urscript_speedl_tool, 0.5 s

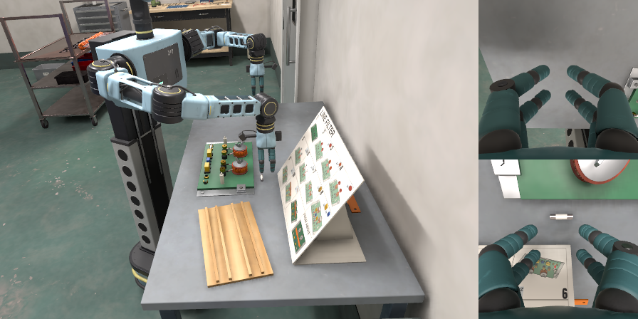R 58 645 1007, 1 100 0, 0 0 100, 49, tips 19 -33 131, 19 33 131, -19 33 131, -19 -33 131. L 53 562 1506, -1 100 1, -1 1 -100, 20, tips 19 18 131, 19 -18 131, -19 -18 131, -19 18 131. Base. Camera 713, -3 53 85, 100 6 0

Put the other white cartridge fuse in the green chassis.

speedl(in_tool([-0.003, 0.010, 0.100, 0.00, 0.00, 0.02]), a=5) # right
rq_move(142) # right
set_thumb([0.000, 0.000, 0.000]) # right
set_index([0.000, 0.000, 0.000]) # right
set_middle([0.000, 0.000, 0.000]) # right
set_ring([0.000, 0.000, 0.000]) # right
speedl(in_tool([0.000, 0.000, 0.000, 0.00, 0.00, 0.00]), a=5) # left
rq_move(209) # left
set_thumb([0.000, 0.000, 0.000]) # left
set_index([0.000, 0.000, 0.000]) # left
set_middle([0.000, 0.000, 0.000]) # left
set_ring([0.000, 0.000, 0.000]) # left
set_base([0.000, 0.000, 0.000])
